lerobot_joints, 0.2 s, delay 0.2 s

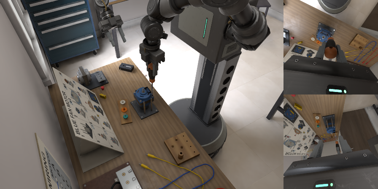R joints 116 58 -110 123 -41 28 -101, 448 -190 278, 0 69 -73, -100 0 0, 51. L joints 137 7 -124 119 -45 29 -156, 427 82 269, 0 0 -100, -9 100 0, 32. Torso joints 701. Base. Camera 819 681 895, -33 -59 -74, -85 53 -5
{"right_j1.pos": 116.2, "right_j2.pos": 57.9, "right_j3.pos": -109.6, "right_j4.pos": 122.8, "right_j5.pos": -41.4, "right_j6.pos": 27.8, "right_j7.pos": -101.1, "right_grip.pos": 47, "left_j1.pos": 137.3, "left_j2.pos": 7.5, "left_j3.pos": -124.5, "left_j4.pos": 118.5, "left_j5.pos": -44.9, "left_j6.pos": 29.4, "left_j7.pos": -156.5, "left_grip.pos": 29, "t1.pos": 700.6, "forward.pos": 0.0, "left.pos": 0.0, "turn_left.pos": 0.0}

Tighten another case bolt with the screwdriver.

{"right_j1.pos": 116.2, "right_j2.pos": 57.9, "right_j3.pos": -109.5, "right_j4.pos": 122.8, "right_j5.pos": -41.4, "right_j6.pos": 27.8, "right_j7.pos": -101.0, "right_grip.pos": 47, "left_j1.pos": 137.2, "left_j2.pos": 7.2, "left_j3.pos": -124.7, "left_j4.pos": 118.3, "left_j5.pos": -44.8, "left_j6.pos": 29.5, "left_j7.pos": -159.3, "left_grip.pos": 0, "t1.pos": 700.5, "forward.pos": 0.0, "left.pos": 0.0, "turn_left.pos": 0.0}
